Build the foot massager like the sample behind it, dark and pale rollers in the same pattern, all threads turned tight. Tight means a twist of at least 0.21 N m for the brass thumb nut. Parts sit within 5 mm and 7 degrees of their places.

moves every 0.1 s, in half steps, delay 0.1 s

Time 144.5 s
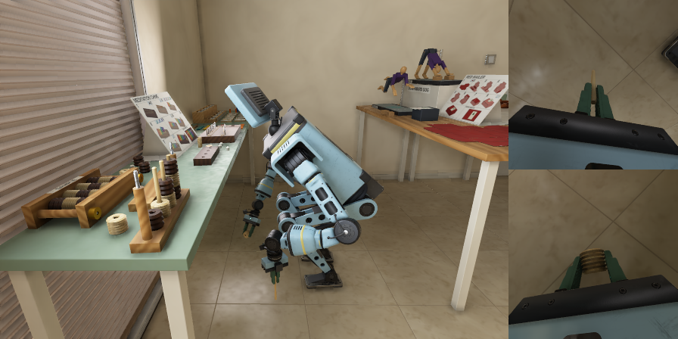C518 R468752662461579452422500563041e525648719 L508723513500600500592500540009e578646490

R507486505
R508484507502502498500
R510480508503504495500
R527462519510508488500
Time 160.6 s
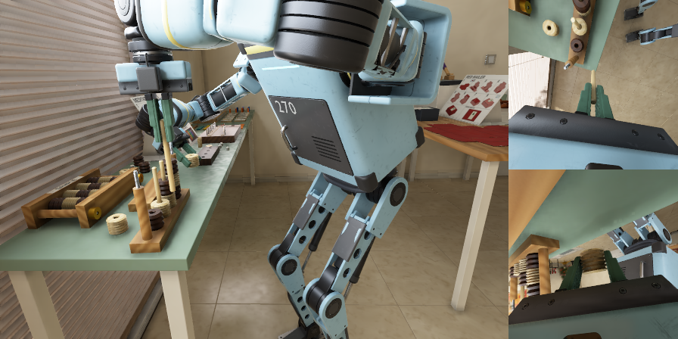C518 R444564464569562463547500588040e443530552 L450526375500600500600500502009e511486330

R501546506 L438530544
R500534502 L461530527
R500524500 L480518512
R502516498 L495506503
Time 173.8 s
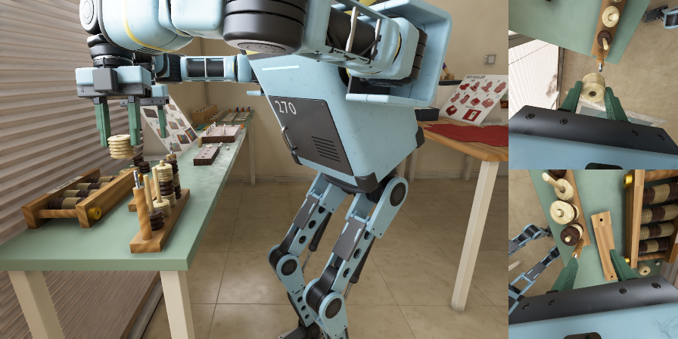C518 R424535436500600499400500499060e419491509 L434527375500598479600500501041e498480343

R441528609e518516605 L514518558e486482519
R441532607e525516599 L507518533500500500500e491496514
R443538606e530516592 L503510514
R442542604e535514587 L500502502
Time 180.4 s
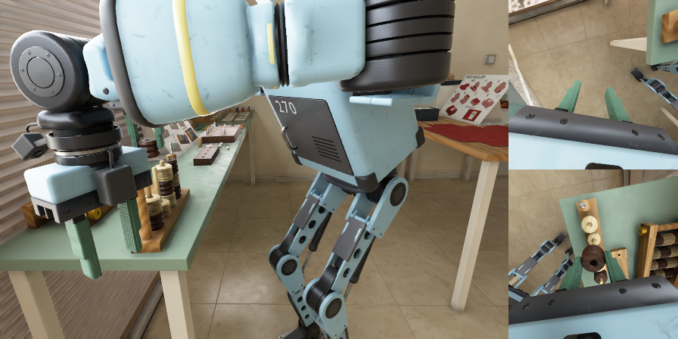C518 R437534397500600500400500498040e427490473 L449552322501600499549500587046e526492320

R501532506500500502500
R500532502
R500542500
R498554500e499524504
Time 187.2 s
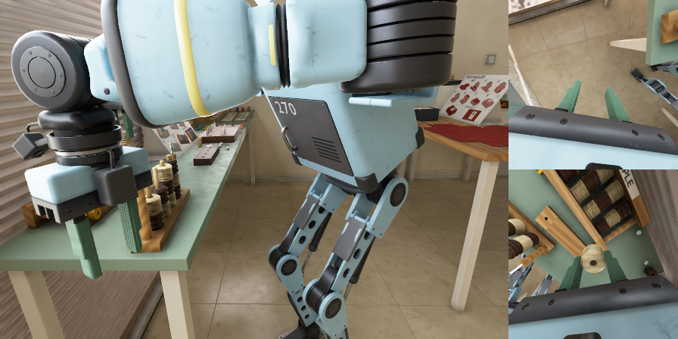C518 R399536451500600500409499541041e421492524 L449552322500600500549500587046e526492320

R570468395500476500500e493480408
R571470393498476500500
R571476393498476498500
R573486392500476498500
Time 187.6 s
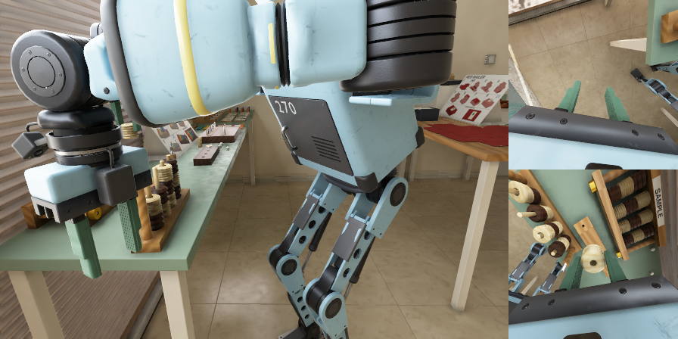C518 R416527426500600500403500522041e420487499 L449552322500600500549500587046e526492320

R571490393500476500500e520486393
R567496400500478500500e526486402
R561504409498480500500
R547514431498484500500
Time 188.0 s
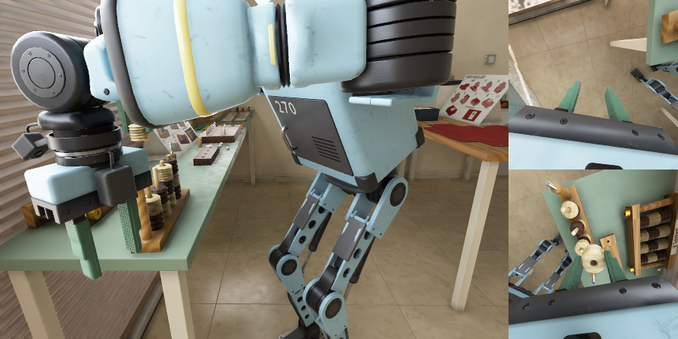C518 R431526404500600501400500505041e426485477 L449552322500600500549500587046e526492320

R531518455498490500500
R514512479
R505504495500498500500
R500500500
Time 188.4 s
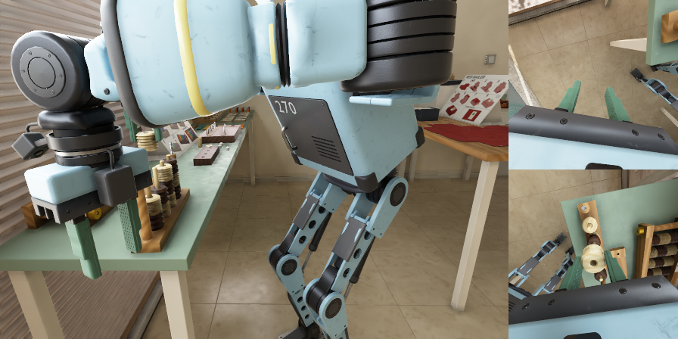C518 R437529395500600500400500499041e428486471 L449552322500600500549500587046e526492320

hold
hold
hold
R500522510
R499544516
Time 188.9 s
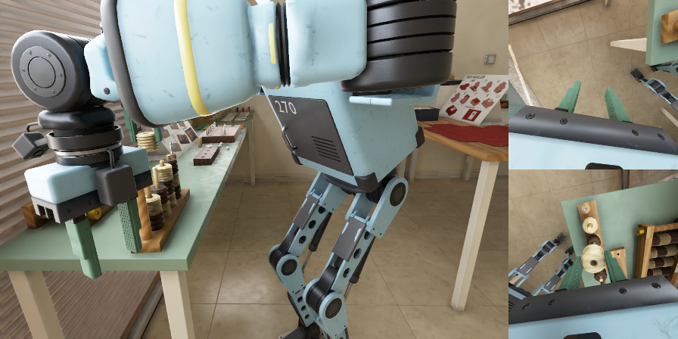C518 R437529395500600500400500498041e428486471 L449552322500600500549500587046e526492320

R499548516
R500538510
R501530506
R500528502
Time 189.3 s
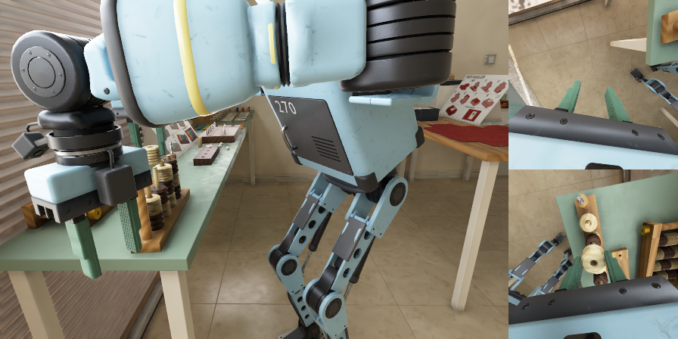C518 R437538398500600500400500498041e426492474 L449552322500600500549500587046e526492320

R500536500e498512502
R500548500
R500550500
R500544500
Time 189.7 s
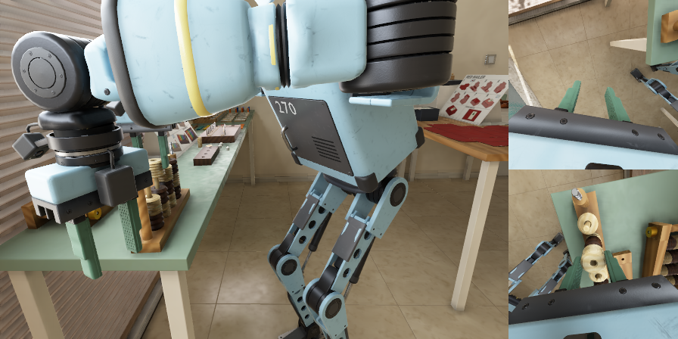C518 R437546398500600500400500499041e426495474 L449552322500600500549500587046e526492320

R500526500
hold
hold
R500502500500500500513
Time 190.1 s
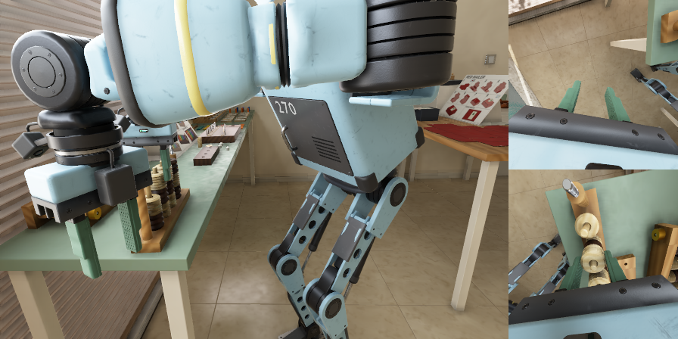C518 R437552398500600500400500499041e426499475 L449552322500600500549500587046e526492320

hold
hold
hold
R500494500
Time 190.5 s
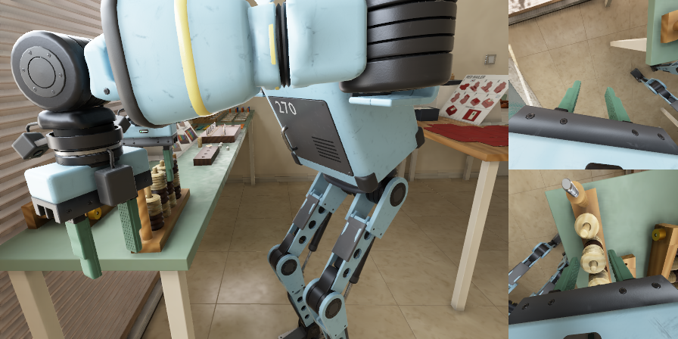C518 R437552398500600500400500499054e426499475 L449552322500600500549500587046e526492320

R497470505500504500500
R493446514498510500500
R475442546494532501500e479468556
R456454583492554502500
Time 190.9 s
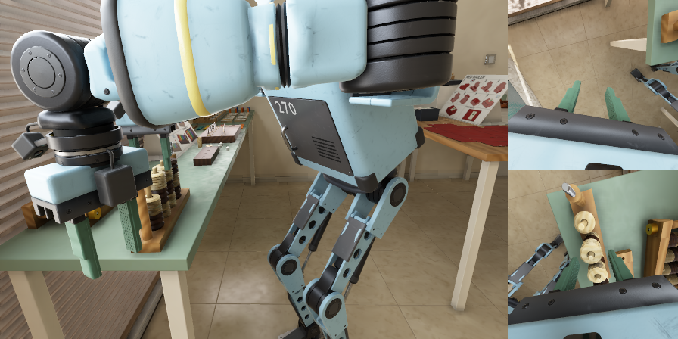C518 R435543403499600498400500510054e424494480 L449552322500600500549500587046e526492320

R442474604490566502500
R440494611491572504506
R440506613491574506500e492504624
R442510612491572506500e502502624
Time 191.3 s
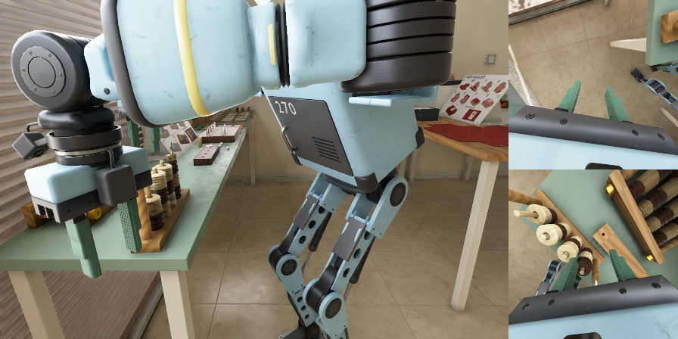C518 R424540423495600493415500553060e420494500 L449552322500600500549500587046e526492320

R440514613493572508500e510506616
R438518613494572509500e519508606
R438518613496572511500e524508603
R441522615498572511500e528508592
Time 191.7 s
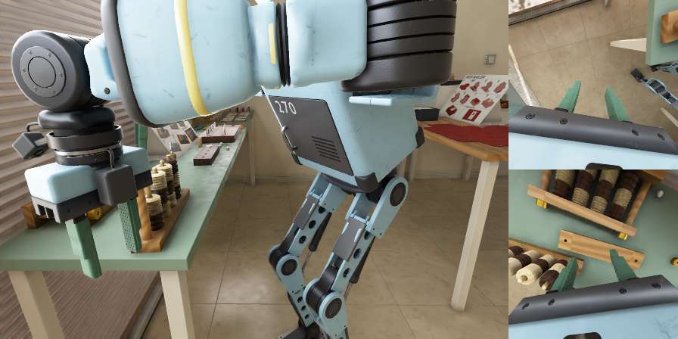C518 R410543448484598492455500589060e422495526 L449552322500600500549500587046e526492320

R441524615498572511500e532508583
R441522615499570513500e534506573
R443526616502570512500e535508566
R443530618502570510500e532508555
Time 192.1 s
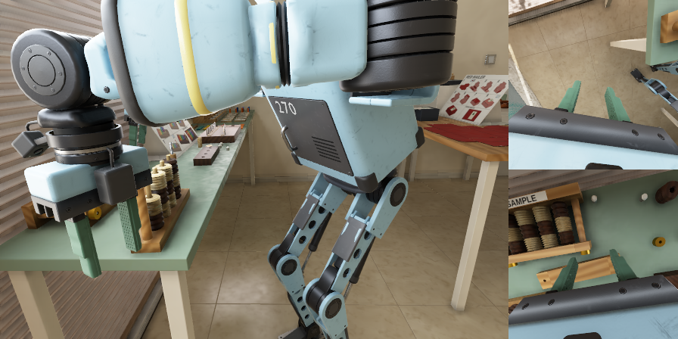C518 R395549476474597504515500599060e430497548 L449552322500600500549500587046e526492320

R443530616504570511500e528504545
R445532616506570511500
R447532616506570511500
R449534615508568509500
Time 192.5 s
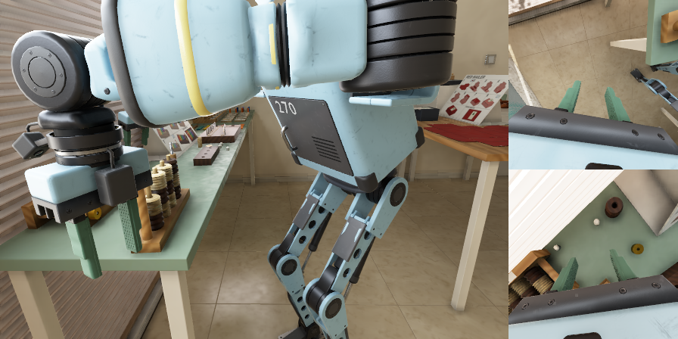C518 R383556501474594521563500577060e436499556 L449552322500600500549500587046e526492320

R455536606509564506500
R460536592508556507500
R469534568505542505500e497506495
R481528545505528503500e494502493
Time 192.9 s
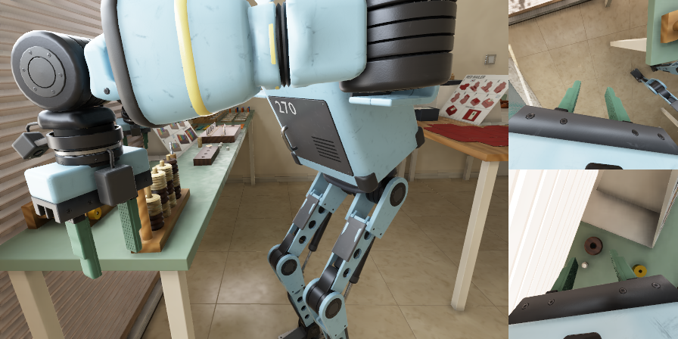C518 R374564521483592535590500545060e436501557 L449552322500600500549500587046e526492320

R490516521
hold
R500498500500500500500
hold
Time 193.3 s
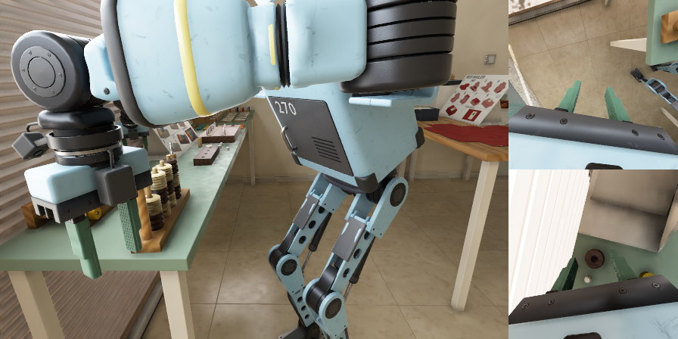C518 R373566524484591537592500539060e436501556 L449552322500600500549500587046e526492320

hold
hold
R500522500
R500542500
R500546500
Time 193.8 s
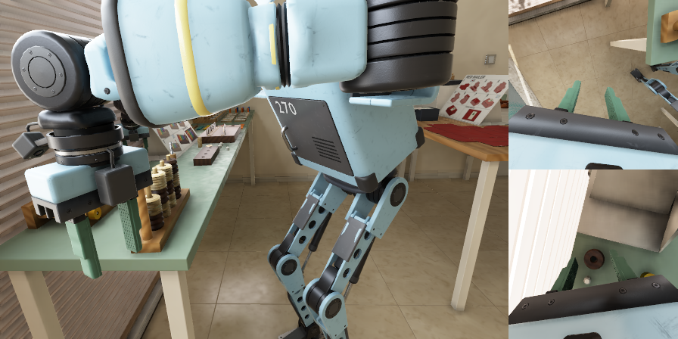C518 R373569524484592537592500539060e436502556 L449552322500600500549500587046e526492320

R500536500
R500520502
R500508502
R500500500500500502500
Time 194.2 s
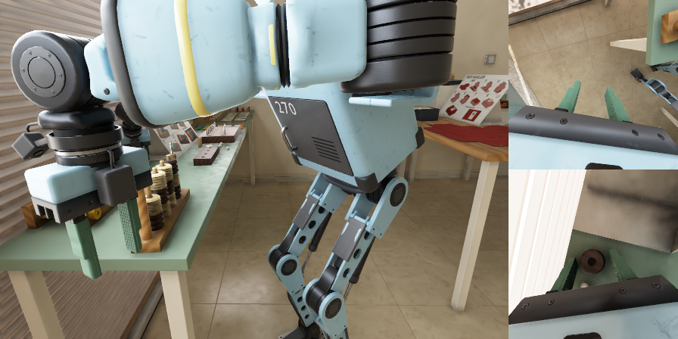C518 R373576524484591537592500539060e435505555 L449552322500600500549500587046e526492320

R500500500500500502469
hold
hold
hold
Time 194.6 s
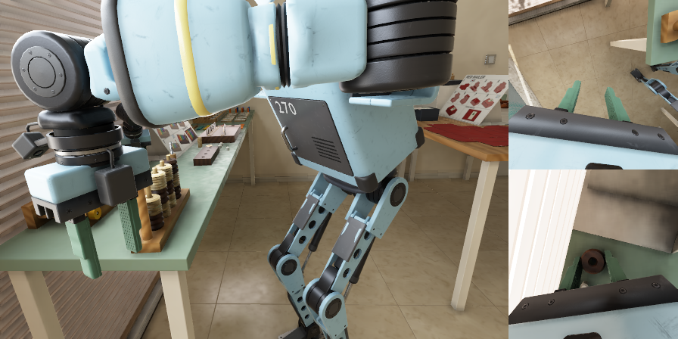C518 R373576524483591537592501539041e435505555 L449552322500600500549500587046e526492320

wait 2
R500470500
R500438498
R500412498
R500400498e504464509
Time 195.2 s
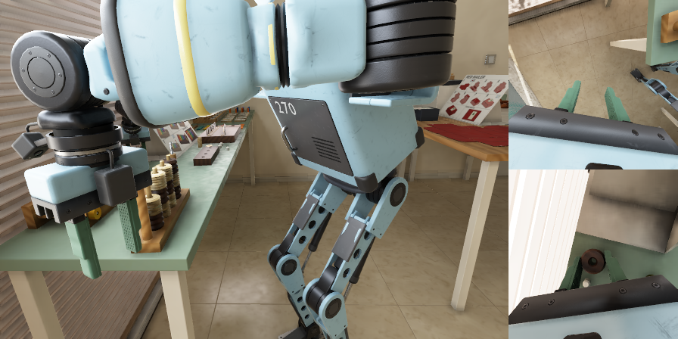C518 R373567524483591537592501539041e436502557 L449552322500600500549500587046e526492320

R500392498
R500392498500500498500
R500394500
R500392500
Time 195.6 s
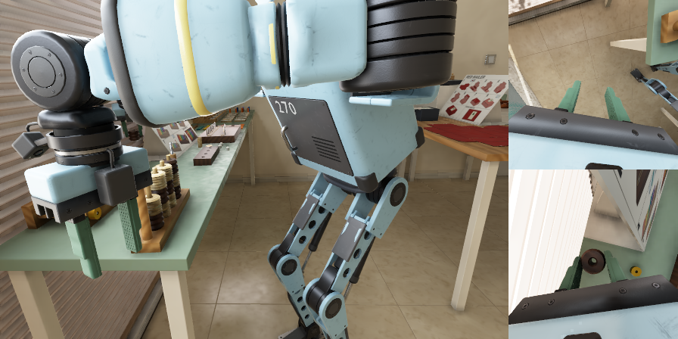C518 R373543524483591537592501540041e437495558 L449552322500600500549500587046e526492320

R500392498
R501394494
R506406478502490500500e491466486
R515422456500476500500e494460489
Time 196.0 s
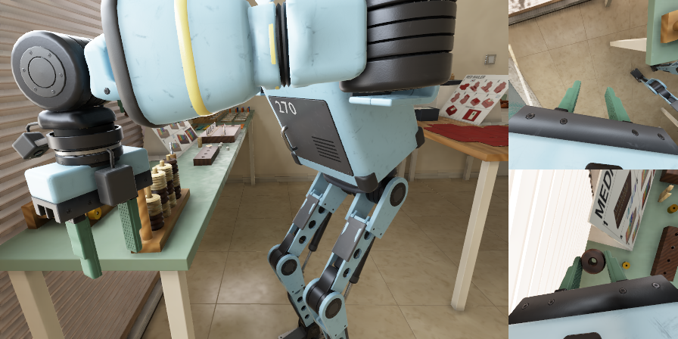C518 R373523523483591537592501540041e435490556 L449552322500600500549500587046e526492320

R530454422500456500500e494472489
R543484393500440498500e493488485
R548502379500432498500e487496478
R547506375500430498500e482496475
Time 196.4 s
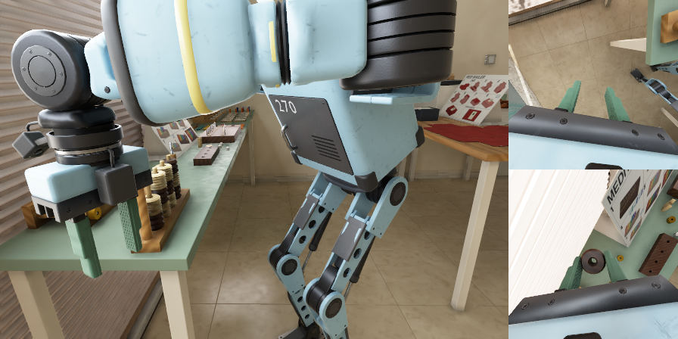C518 R379512508473591531575500566041e434485553 L449552322500600500549500587046e526492320

R550508377500430498500e479496468
R551508375498432498500e478496462
R553510374498432498500e476498456
R551512375498430500500e477496450
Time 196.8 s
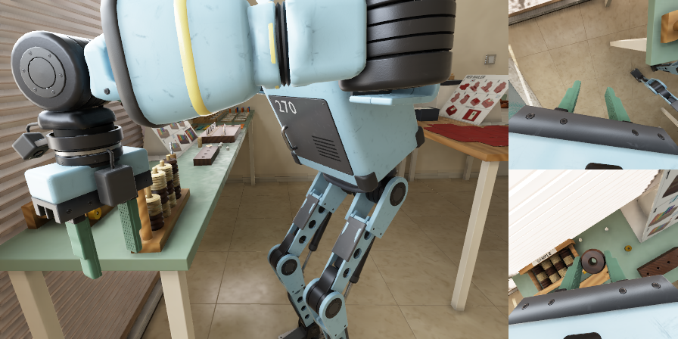C518 R390513481461591514532499595041e430484546 L449552322500600500549500587046e526492320

R553514374500430498500e476496444
R555512376500432498500e477496438
R555514376498432498500
R555514376498432500500
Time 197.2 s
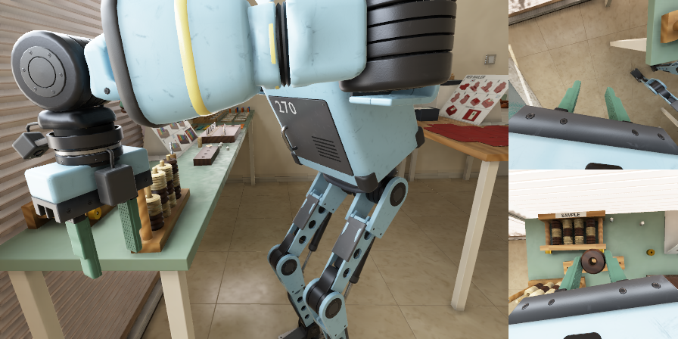C518 R404516451460591490474499597041e423483530 L449552322500600500549500587046e526492320

R555516376500432500500
R558516377500432498500e486504423
R560516377498432498500
R558518379498432500500
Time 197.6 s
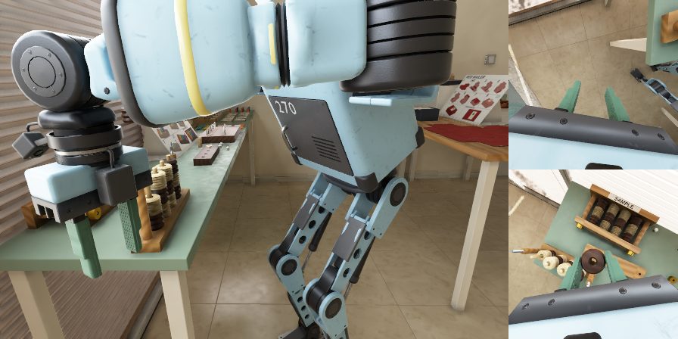C518 R417519424471592472430500571041e420484512 L449552322500600500549500587046e526492320

R559522381500432500500
R559520383500432500500e505518407
R556524390500436500500e510516412
R549526404498444500500e514514421
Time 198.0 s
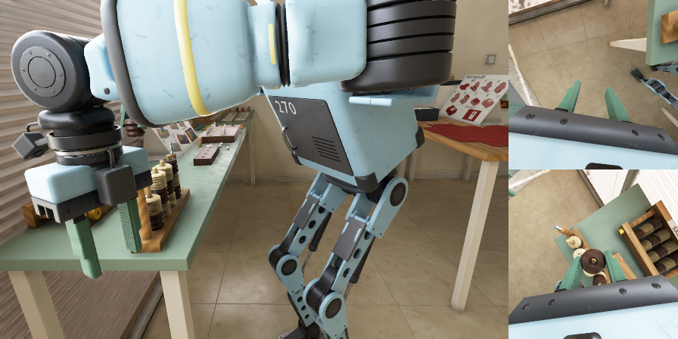C518 R429523402486592462406499533041e420488496 L449552322500600500549500587046e526492320

R536526429498458498500e513518438
R523522454500472500500
R512516479500486500500
hold
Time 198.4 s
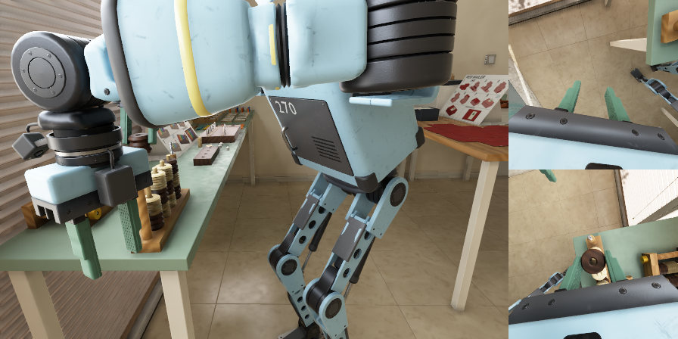C518 R437528385500591460400500500041e423491482 L449552322500600500549500587046e526492320

R498500500
hold
hold
hold
R500524500
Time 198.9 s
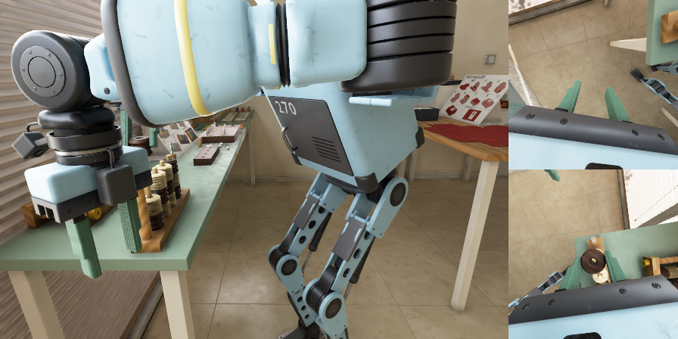C518 R438529384500591459400500499041e423492482 L449552322500600500549500587046e526492320

R500546498
R500546498
R500534498
R500530500
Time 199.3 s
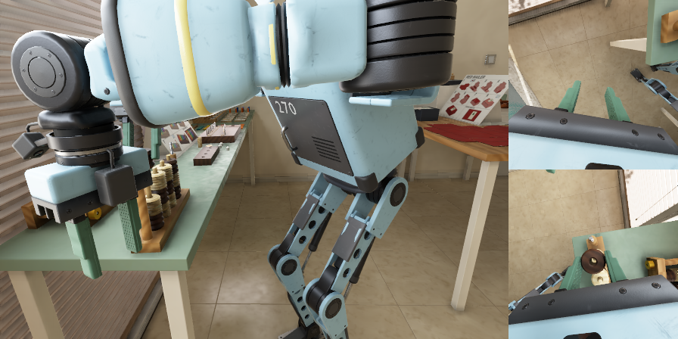C518 R438536384500591459400500499041e423496482 L449552322500600500549500587046e526492320

R500530500
R500536500
R500546500
R500548500e501518504
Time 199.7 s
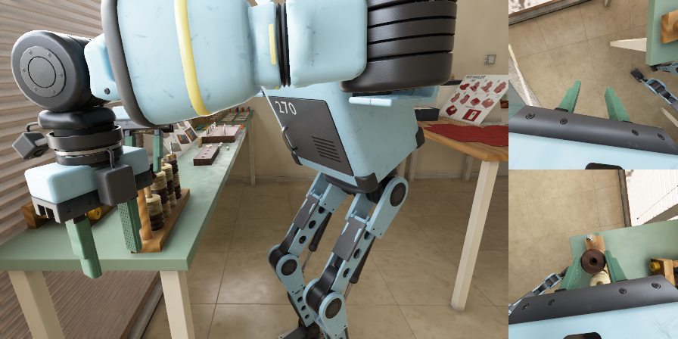C518 R438544384500591459400500499041e424501482 L449552322500600500549500587046e526492320

R498544502
R500526500
hold
R500502500
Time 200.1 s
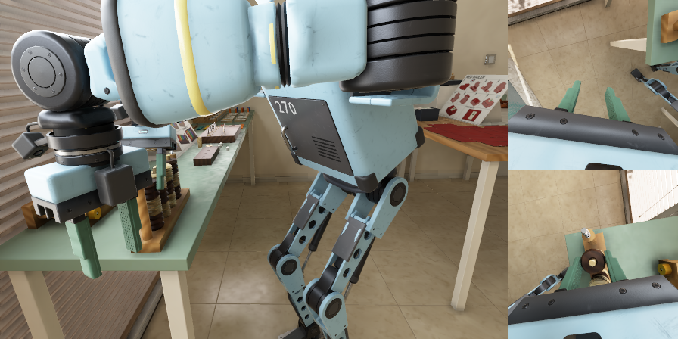C518 R438552384501591459400500499041e424504482 L449552322500600500549500587046e526492320

hold
hold
R500502500502500500513
hold
hold
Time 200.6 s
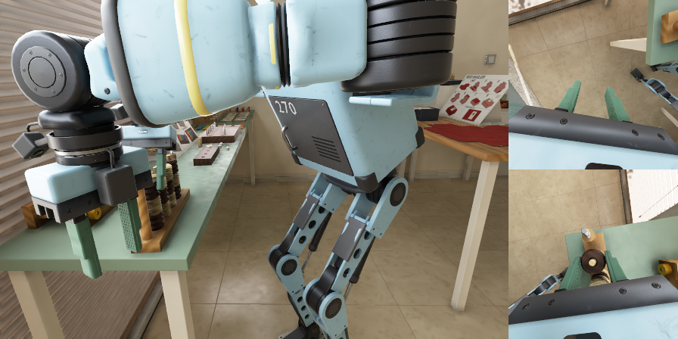C518 R438552384501591459400500499048e424504482 L449552322500600500549500587046e526492320

hold
R498484502 L504504499500486500500
R497458505 L510510498500458500500
R491438526504500501500 L515516495500436500500
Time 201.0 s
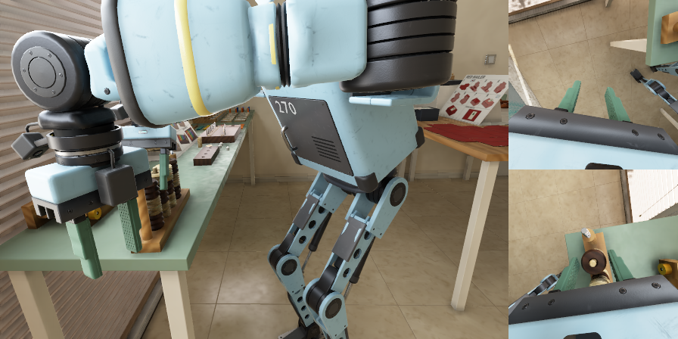C518 R438551384501592460400500499054e424503482 L449552322500600500545500589046e526492320

R482432561510500500500 L517518494502426500500
R474440591514498499500 L517520494502422500500
R470456611516498499500e484464581 L518520496500420500500
R468472619518500500521e488470588 L515518495500426500500
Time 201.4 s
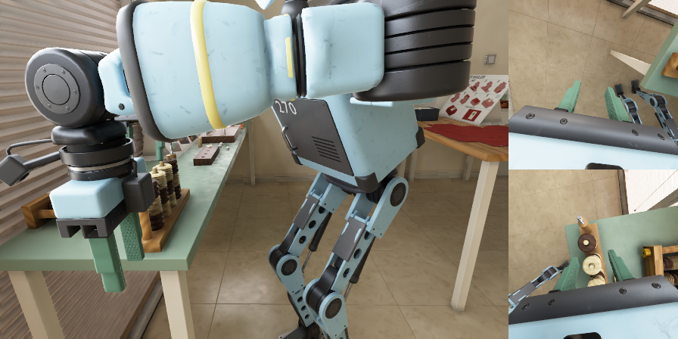C518 R433536399500594467400500498054e420494495 L453557321500600500487500599046e531495318

R467482622518500500500e494482587 L513514495500438500500
R467492622520498498500e500486586 L510510498500458500500
R465500624520498498500 L504504499
R465514624520498500500 L500502500500496500500
